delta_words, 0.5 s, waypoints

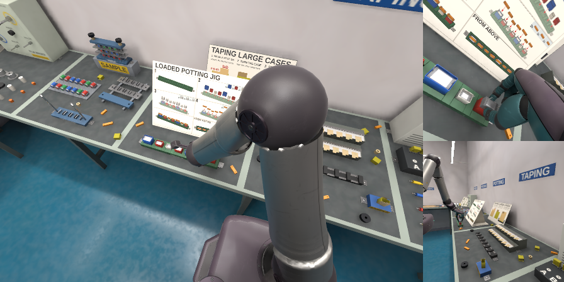R 3 683 374, 8 100 -3, 33 0 94, 6, tips 16 31 124, 15 61 126, 7 44 68, -10 41 61, -22 40 56. Base. Head 20 57. Camera 742, 0 84 55, 100 0 0

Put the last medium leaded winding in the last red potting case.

R right 1 down 7 near 2 tipaway 1 tipleft 4 close 6t501505499i501494498m500500500r500500500l500500501 E499500
